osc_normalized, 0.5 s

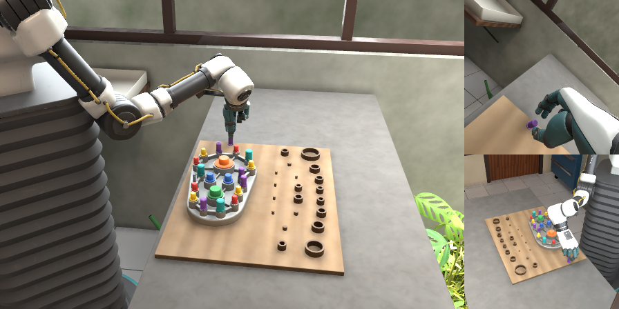R 533 -111 59, 2 4 -100, 54 84 5, 23, tips 15 28 125, 24 66 125, 6 66 125, -10 40 66, -22 39 59. Base. Camera -125 -1140 687, 47 73 -50, 84 -54 0

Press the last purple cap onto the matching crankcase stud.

[-0.003, -0.009, -0.101, 0.000, 0.000, 0.000, 0.53, 0.000, 0.000, 0.000, 0.000, 0.000, 0.000, 0.000, 0.000, 0.000, 0.000, 0.000, 0.000, 0.000, 0.000, 0.000, 0.000, 0.000, 0.000]
